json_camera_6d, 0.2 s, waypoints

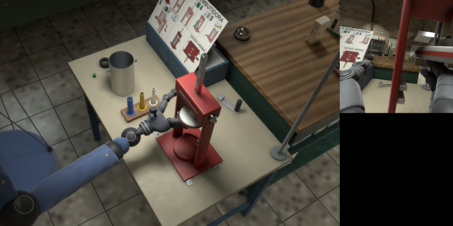R 71 -38 1452, 85 -51 16, 50 67 -55, 139, tips 0 -80 177, 15 84 177, -15 79 178. Base. Camera 1387, 5 -58 -81
{"arm": {"position": [0.071, -0.038, 1.452], "rotation": [-0.170, -0.542, -0.823, 0.501, 0.672, -0.546], "gripper": 0.139, "thumb": [0.000, -0.080, 0.177], "index": [0.015, 0.084, 0.177], "middle": [-0.015, 0.079, 0.178]}, "base": [0.000, 0.000, 0.000]}

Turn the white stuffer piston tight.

{"arm": {"position": [0.038, -0.051, 1.455], "rotation": [-0.180, -0.555, -0.812, 0.505, 0.656, -0.560], "gripper": 0.137, "thumb": [0.000, -0.081, 0.177], "index": [0.015, 0.081, 0.178], "middle": [-0.015, 0.079, 0.178]}, "base": [0.000, 0.000, 0.000]}
